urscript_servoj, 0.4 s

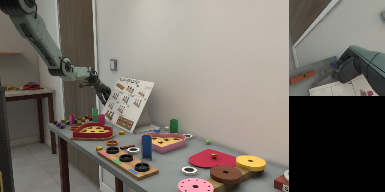R joints -20 40 46 -26 -52 10, 801 183 884, 8 -34 -94, 97 22 0, 5, tips 20 39 149, 21 74 150, 8 52 89, -13 49 80. Torso joints 745. Base. Camera -575 -1049 1262, 82 55 -17, 55 -83 -1
servoj([-0.3492, 0.6938, 0.7968, -0.4574, -0.9008, 0.1821])
rq_move(244)
set_thumb([0.020, 0.039, 0.149])
set_index([0.021, 0.074, 0.150])
set_middle([0.008, 0.052, 0.089])
set_ring([-0.013, 0.049, 0.080])
set_torso([0.745])
set_base([0.000, 0.000, 0.0000])

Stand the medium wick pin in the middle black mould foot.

servoj([-0.3512, 0.7210, 0.6577, -0.5046, -0.7985, 0.2542])
set_base([0.000, 0.000, -0.0001])
